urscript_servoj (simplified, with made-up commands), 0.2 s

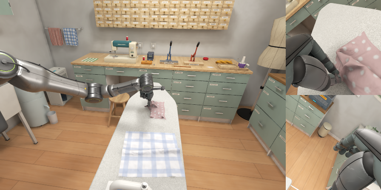R joints 121 7 36 13 -115 27, 709 45 1568, 0 0 -100, 100 0 0, 114, tips 18 -13 147, 25 124 148, 5 125 149, -15 125 145, -33 123 122. L joints 29 46 79 5 -109 82, 614 695 922, 0 1 -100, 9 -100 -1, 0, tips 18 -49 149, 19 -64 150, 8 -53 74, -12 -50 67, -26 -50 61. Torso joints 772. Camera 686 -169 1469, -11 87 -48, 99 14 1
right: servoj([2.1113, 0.1167, 0.6222, 0.2335, -2.0107, 0.4710])
right: rq_move(0)
right: set_thumb([0.018, -0.013, 0.147])
right: set_index([0.025, 0.124, 0.148])
right: set_middle([0.005, 0.125, 0.149])
right: set_ring([-0.015, 0.125, 0.145])
right: set_little([-0.033, 0.123, 0.122])
left: servoj([0.4989, 0.8026, 1.3823, 0.0793, -1.9021, 1.4332])
left: rq_move(255)
left: set_thumb([0.018, -0.049, 0.149])
left: set_index([0.019, -0.064, 0.150])
left: set_middle([0.008, -0.053, 0.074])
left: set_ring([-0.012, -0.050, 0.067])
left: set_little([-0.026, -0.050, 0.061])
set_torso([0.772])

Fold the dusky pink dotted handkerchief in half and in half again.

right: servoj([2.1106, 0.1168, 0.6230, 0.2334, -2.0110, 0.4711])
left: servoj([0.4952, 0.8055, 1.3869, 0.0818, -1.8864, 1.4085])
left: set_thumb([0.019, -0.065, 0.143])
left: set_index([0.022, -0.046, 0.144])
left: set_middle([0.008, -0.053, 0.075])
left: set_ring([-0.012, -0.051, 0.066])
left: set_little([-0.025, -0.049, 0.062])
